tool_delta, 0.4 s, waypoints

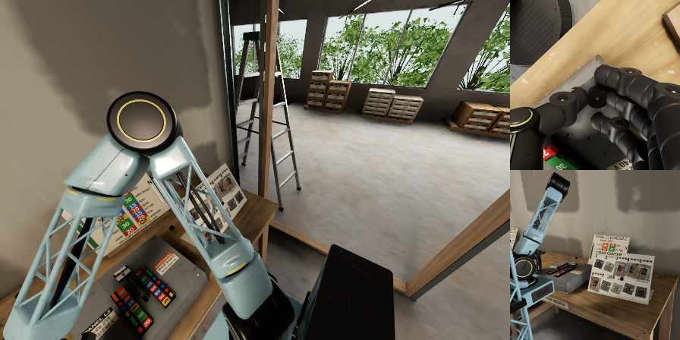R -399 721 60, 0 100 0, -96 0 -27, 19, tips 0 -19 175, 30 8 174, 0 23 179, -30 6 173. Base. Camera 836, 0 56 83, 100 0 0

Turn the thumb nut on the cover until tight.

R501503499500500592483t500522490i500498500m500478492r500497500 B500500500
